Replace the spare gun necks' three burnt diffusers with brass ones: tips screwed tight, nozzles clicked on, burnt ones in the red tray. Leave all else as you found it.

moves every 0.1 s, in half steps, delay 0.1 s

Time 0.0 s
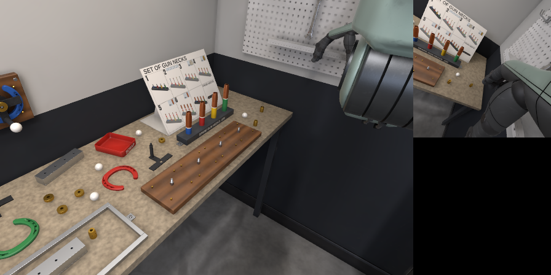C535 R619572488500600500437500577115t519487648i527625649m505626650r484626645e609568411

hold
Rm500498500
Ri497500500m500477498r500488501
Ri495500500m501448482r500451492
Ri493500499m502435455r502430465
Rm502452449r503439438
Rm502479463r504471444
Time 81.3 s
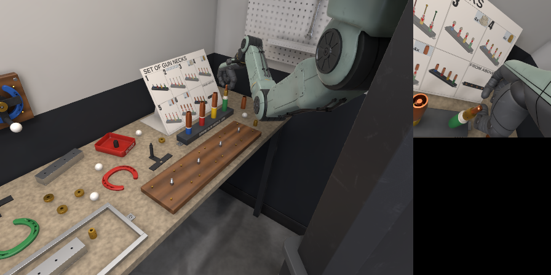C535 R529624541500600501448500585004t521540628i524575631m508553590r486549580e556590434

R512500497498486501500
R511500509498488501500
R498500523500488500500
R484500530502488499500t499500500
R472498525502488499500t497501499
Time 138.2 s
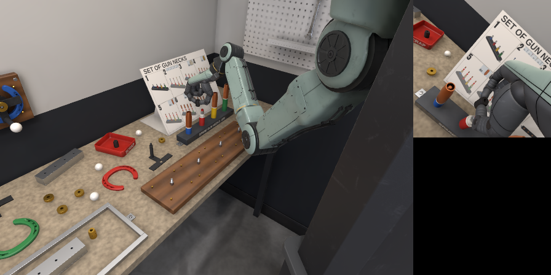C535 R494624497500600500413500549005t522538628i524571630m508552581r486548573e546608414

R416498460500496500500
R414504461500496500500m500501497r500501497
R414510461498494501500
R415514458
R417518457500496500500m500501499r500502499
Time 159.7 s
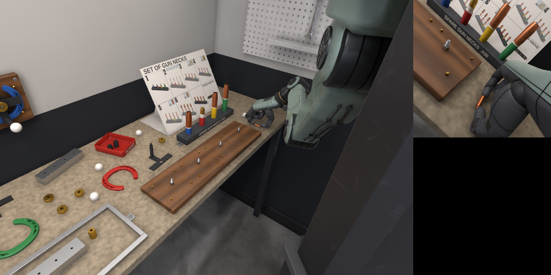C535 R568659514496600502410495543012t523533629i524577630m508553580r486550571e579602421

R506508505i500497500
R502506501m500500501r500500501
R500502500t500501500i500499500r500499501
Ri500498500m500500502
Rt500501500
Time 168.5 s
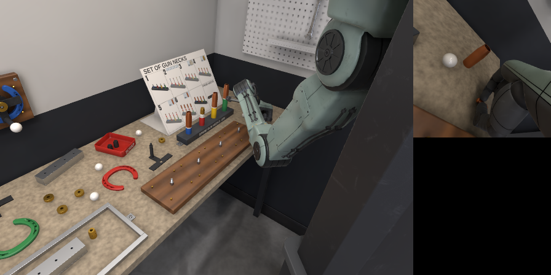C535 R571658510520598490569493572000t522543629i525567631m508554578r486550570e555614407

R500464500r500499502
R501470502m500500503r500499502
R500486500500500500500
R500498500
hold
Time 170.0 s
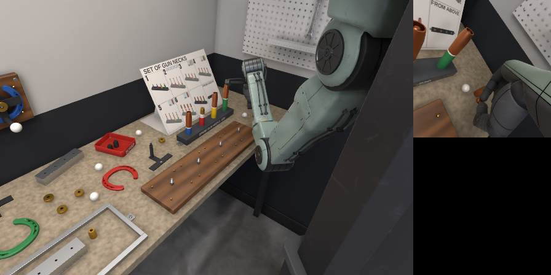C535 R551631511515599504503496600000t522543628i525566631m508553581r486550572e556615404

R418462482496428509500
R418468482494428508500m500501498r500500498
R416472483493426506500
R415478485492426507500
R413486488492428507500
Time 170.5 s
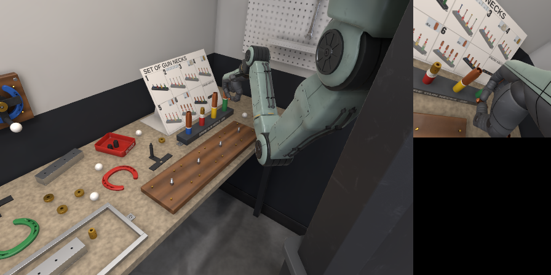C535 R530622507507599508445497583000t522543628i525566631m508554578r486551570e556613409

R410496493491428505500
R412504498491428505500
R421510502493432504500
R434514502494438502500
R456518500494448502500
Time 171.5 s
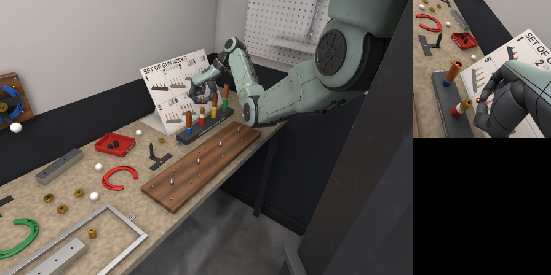C535 R500627504500600500400500494000t522543628i525566631m508554578r486550569e547593431

Rm500499502r500500502
Rm500499503
R500502500r500499503
R500514500m500500502
R500526500
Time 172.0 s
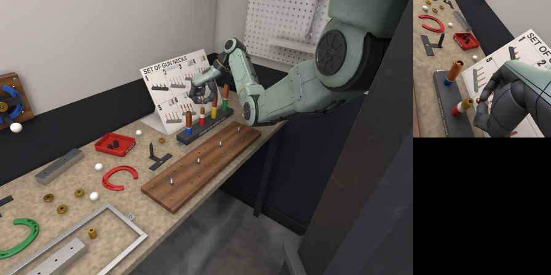C535 R500628505500600500400500494000t522543629i525566631m508553581r486550572e547593430

R501526502
R501518504
R501514504
R501516502
R500516500
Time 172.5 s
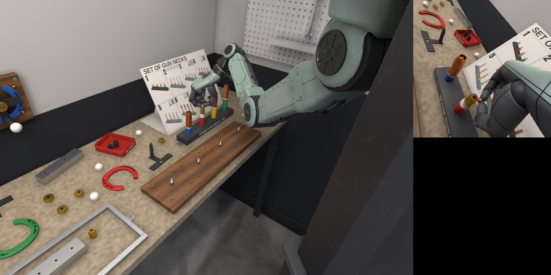C535 R500634505500600500400500494000t522543629i525567631m508553581r486549573e548594430

R499514498
R499514498
R501510496
R501506496
R501504496
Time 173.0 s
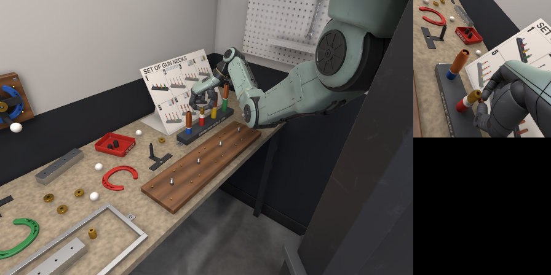C535 R500637505500600500400500494000t521543629i525567631m508553581r486549573e548595429

R500504494t502503499
Rr500500499
Rm500500499
R499500498r500501499
R500500506
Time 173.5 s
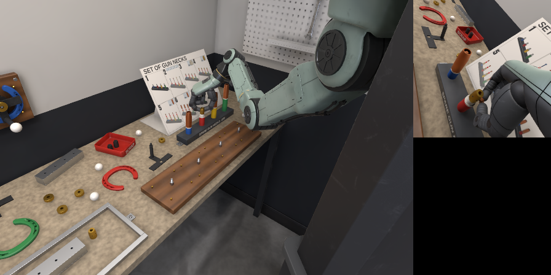C535 R500638505500600500400500494000t522543629i525567630m508553581r486549572e548595429

R500500515
R499494519
R499484517
R500468506
R501452498
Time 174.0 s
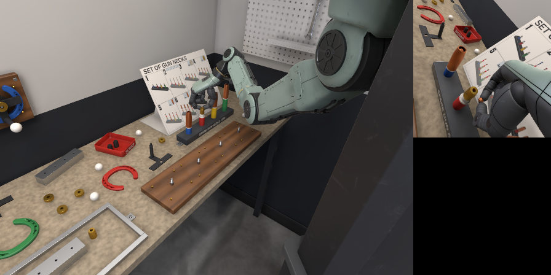C535 R500636508500600499400500494000t523543629i525566630m508553581r486550572e547591432

R501446489
R501452481
R500470471
R501486466
R502494477
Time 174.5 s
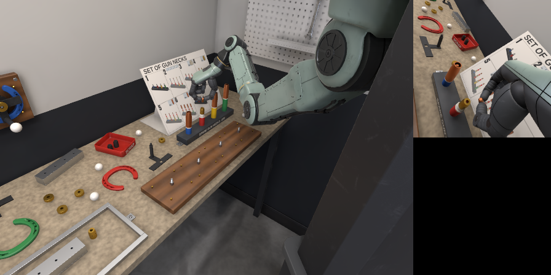C535 R500624503500600500400500494000t523543629i525566630m508553581r486550572e547595429

hold
hold
hold
R500492500496512499500
R500484500490526501500
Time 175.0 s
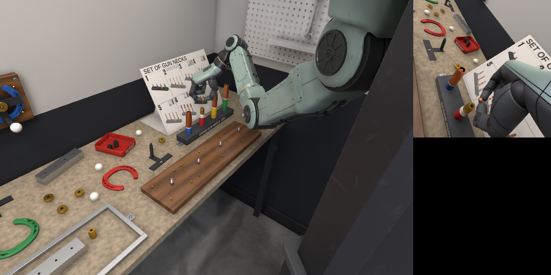C535 R501624501500600499400500495000t523543629i525566630m508553581r486550572e548595429

R501484502486538502500
R502488501482550503500
R502494501479560506500
R504494501478566509500
R504496501479568512500
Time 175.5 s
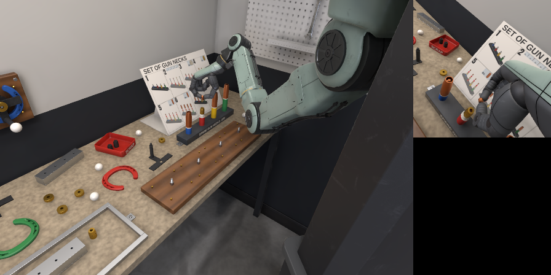C535 R501620501494599486406500534000t523543629i525566630m508553581r486550572e549598426

R504498499480568516500
R505500496483568520500
R507502496485568521500
R507504496488568522500
R505506494490568524500
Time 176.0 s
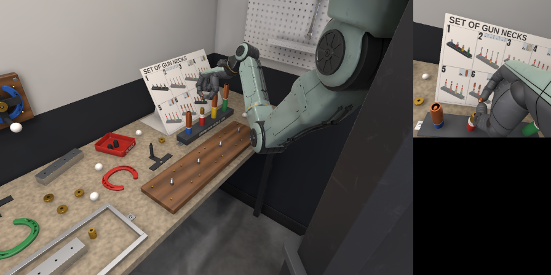C535 R501620500464591481452499588000t523543629i525566630m508553581r486550572e553611410

R504510493492564523500
R504512491496560522500
R502514493499550519500
R501514496500540515500
R499516496500526508500
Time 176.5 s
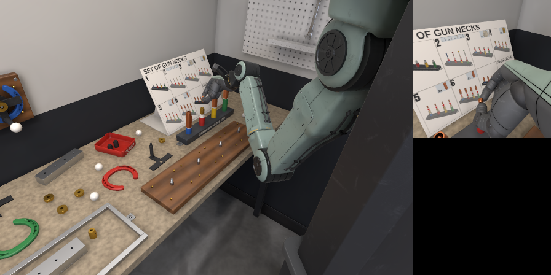C535 R501622500442582502502499600000t523543629i525566630m508553581r486550572e554620395

R499518498501516504500
R499512498501508502500
hold
hold
hold
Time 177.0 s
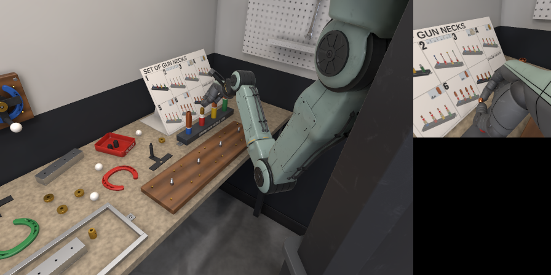C535 R501625499439579511517499599000t523543629i525566630m508553581r486550572e554622389

R501510502t500504498m500500499
R501518502502500501500
R500518500
R500510500
R500506500
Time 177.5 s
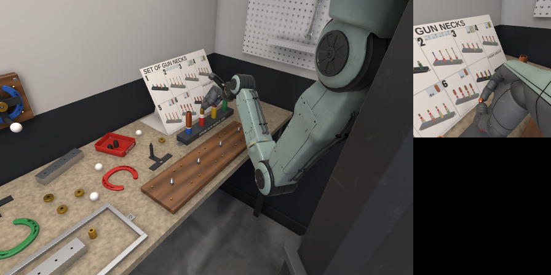C535 R501628500439578512517498599000t522543629i525566630m508553580r486550572e555622387

R500508500500504500500
R499508498498516501500
R499506496498530501500
R498504494499544498500
R496502495499552498500
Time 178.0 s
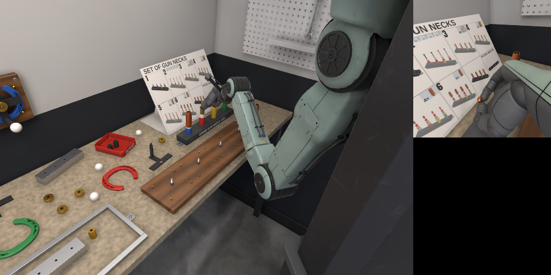C535 R502629500441578521532499595000t522543628i525566630m508553580r486550572e554623384

R494500495500556500500
R494500495500560500500
R495500497500562500500
R493498498502566499500
R493498498499570498500
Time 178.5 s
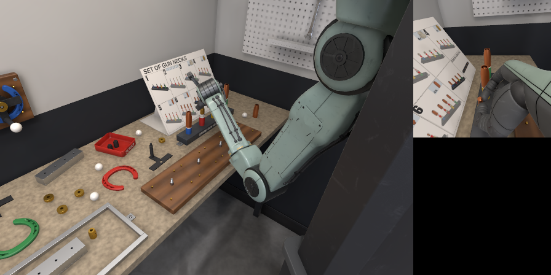C535 R502629499464578551581499558000t521543628i525566630m508553580r486550572e544622384

R491498498499570498500
R492498500500570500500
R492496500500568500500
R492492502499562498500
R495492504499536498500
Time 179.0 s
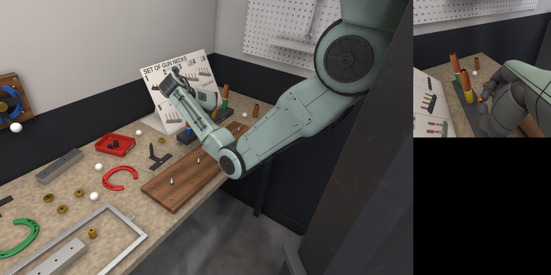C535 R502629499502578563600499499000t521543628i525566630m508553580r486550572e525610398

R499494502498512501500
hold
hold
Rt501502500i500497499
Rt500501500i500499500
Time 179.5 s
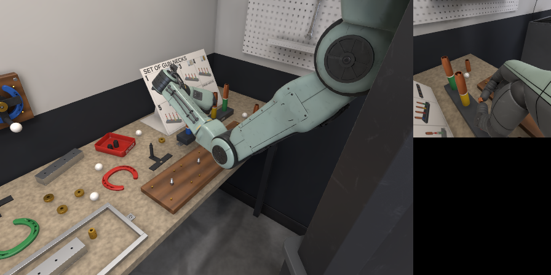C535 R501629499505578562600499493000t521544628i525567631m508553580r486550572e523608400

Rt500499500i500501500
hold
Rt501499499i500501499
Rt501499500i500501500
Rt500496500i499504500
Rt500494500i499507500m500500503r500499503
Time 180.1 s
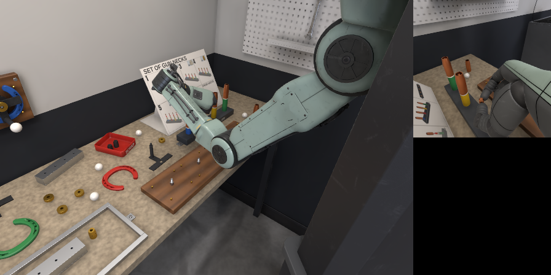C535 R501628499505578562600499493001t522541628i524569631m508553580r486550572e523608400

Ri499506500m500499506r500499505
Rt501499501i500503500m500500507r500499506
R500500500499496498500m499500506r500499505
R502498499492482494500t501501500
R502498501485466490500m500500503
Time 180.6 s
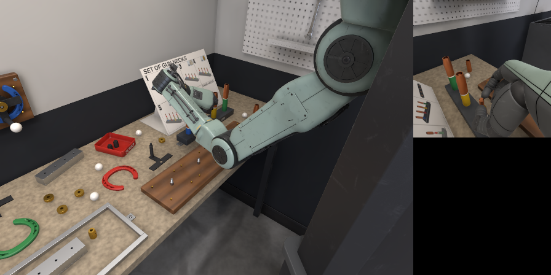C535 R501628499503580560600496500007t522538629i524575631m508552588r486549579e524609399

R505496503477452486500r500500501
R505498503474442483500m500500501
R504498505474438481500
R504498505472438481500
R501498504472438481500
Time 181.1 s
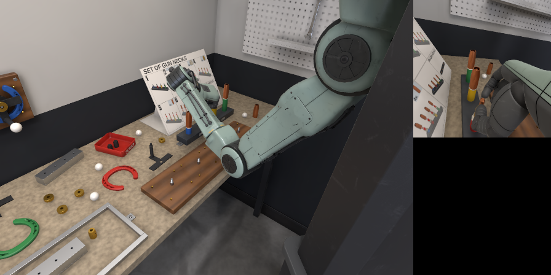C535 R502628499491593536584488552007t522538628i524575631m508552589r486549580e532614396

R501498504472438481500
R500498506474438481500
R500498506474442483500
R499498504477448484500
R499498502482458487500
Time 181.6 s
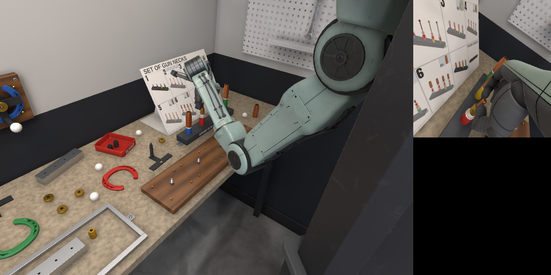C535 R502628499495599509545494589007t522538628i524575631m508552589r486549580e535614399

R499500502487470491500
R501500502493460496500
R500500500496438499500
R501500502498424501500
R501500504501422502500
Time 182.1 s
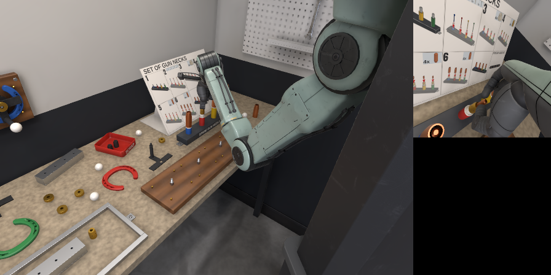C535 R502628499501600499492501600007t522538628i524575631m508552589r486549580e540613403

R501500502501424502500
R498500501501428502500
R499500502501446502500
R501500502501476502500
hold
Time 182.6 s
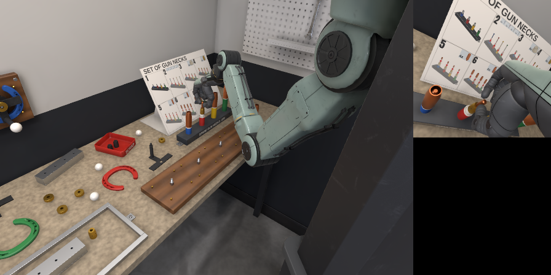C535 R502628500500600500442500581007t522538628i524575631m508552589r486549580e546612407

hold
hold
hold
R507508510500496500500
R512514521500490500500
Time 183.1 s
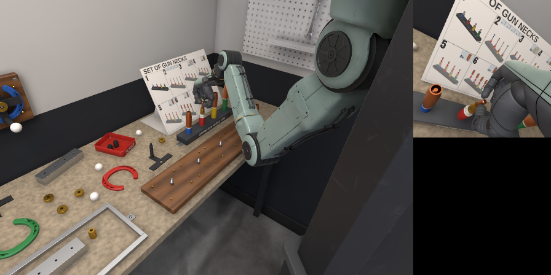C535 R502629501500600500441500581007t522538628i524575631m508552589r486549580e547612407

R510512528500488500500
R502504529500490500500
R487500529500490500500
R477498528500490500500
R471500523500490500500
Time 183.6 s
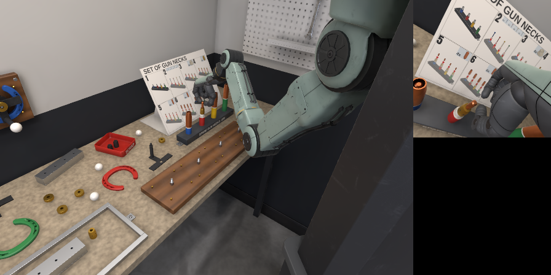C535 R501630509500600500433500574007t522538628i524575631m508552589r486549580e546607414

R468500513500490500500
R470498496502488499500
R475498480502488501500
R491500476501490502500
R502500479498490501500
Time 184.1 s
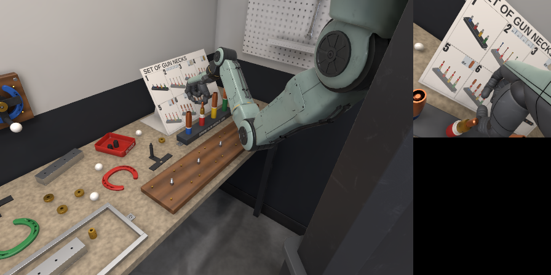C535 R495630508500600500425500566005t519539628i524575631m508552589r486549580e544606416

R508500479500490500500t504499501
R510500478500490500500t505498501
R513502480500490500500
R513500482500492500500t506497502
R516500485500492500500t507496502
